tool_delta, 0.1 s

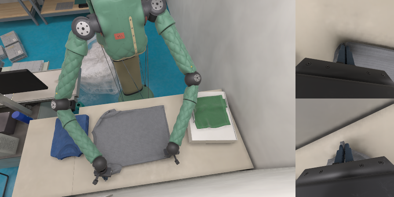R -337 1225 -6, -2 92 -39, -100 0 6, 5. L 141 1274 160, 1 100 -6, -99 0 -15, 2. Base. Camera 1313, -3 89 46, 100 3 0

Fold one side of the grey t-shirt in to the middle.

R493504474501501496499 L494499489500505500498 B500500500
